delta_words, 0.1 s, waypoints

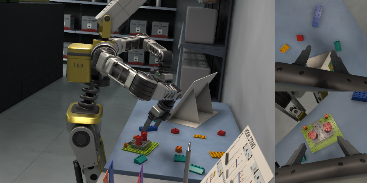R 103 557 1644, -38 88 30, 62 0 78, 88. L 170 485 1994, 0 100 1, -44 -1 90, 55. Base. Camera 675, 2 23 97, 100 -7 0

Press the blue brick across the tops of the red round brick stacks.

R right 43 up 2 away 2 tipnear 1 cw 15 tipright 1 L left 26 down 50 near 30 tipaway 0 B500500500
